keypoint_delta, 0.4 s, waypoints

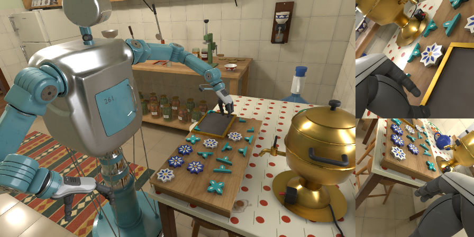R -289 498 411, 0 100 0, 88 0 48, 96, tips 15 -12 123, 21 106 124, 4 106 125. L 216 560 1018, 4 100 2, -59 1 81, 10, tips 15 -29 125, 15 -64 126, 7 -44 73. Base. Camera 694, -4 48 87, 100 8 0

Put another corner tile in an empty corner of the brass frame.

R500500500t500500500i500500500 L574511527487500486497500511t500500500i500500500m500500500 B500500500
